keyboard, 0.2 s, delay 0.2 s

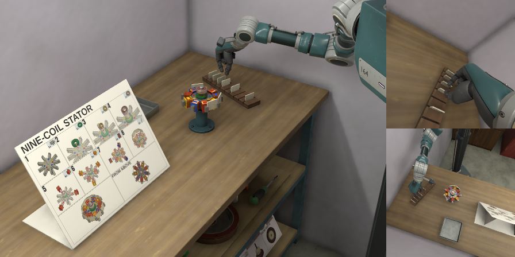R 106 973 1851, 0 100 -1, -58 0 82, 4, tips 15 33 125, 16 61 126, 7 44 74, -10 40 66, -21 39 60. Base. Camera 1858, -1 55 83, 100 1 0

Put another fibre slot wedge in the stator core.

> f1 x1
